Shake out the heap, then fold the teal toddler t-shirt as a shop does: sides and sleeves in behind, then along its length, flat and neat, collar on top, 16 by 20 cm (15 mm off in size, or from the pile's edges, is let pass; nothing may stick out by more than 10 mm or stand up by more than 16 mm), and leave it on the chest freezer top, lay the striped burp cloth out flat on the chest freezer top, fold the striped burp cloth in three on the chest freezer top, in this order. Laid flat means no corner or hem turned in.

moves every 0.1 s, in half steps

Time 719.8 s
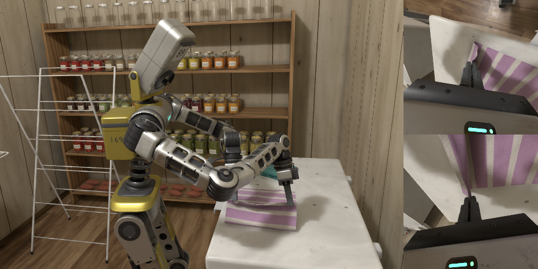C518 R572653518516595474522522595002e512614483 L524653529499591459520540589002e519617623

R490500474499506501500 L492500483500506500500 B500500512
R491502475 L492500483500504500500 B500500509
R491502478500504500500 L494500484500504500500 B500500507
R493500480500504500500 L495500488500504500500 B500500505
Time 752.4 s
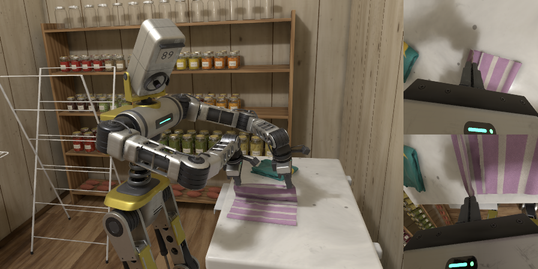C518 R531654565515591538477540411002e491602479 L579653552525595517476523406003e545603612

R500500503 L501500504
R500500503
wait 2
L500500500
R499500499 L499500499
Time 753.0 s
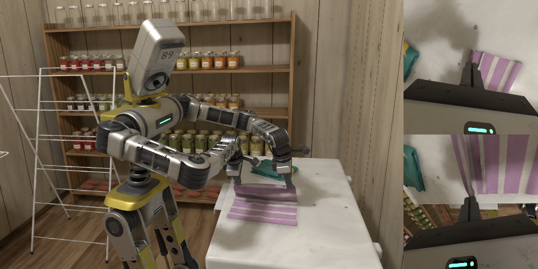C518 R531654565515591538477540411002e491602479 L579653552525595517476523406003e545603612

R496504487506500500500 L498504486504500496500
R493508471510500499500 L495510470510502493500
R491510460514500498500 L492512461516502491500
R491512460514498498500 L492512461516502491500
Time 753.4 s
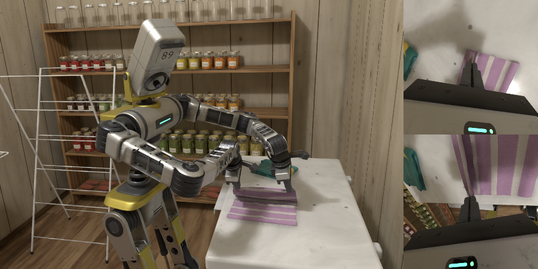C518 R530655559516588544478547415002e487605473 L577655546529592524477532408003e545604605

R491512463513498499500 L492512464513502491500
R491510463513500499500 L492512464513502491500
R491510463514500498500 L491512463513502491500
R491512463514500498500 L492514461513504491500
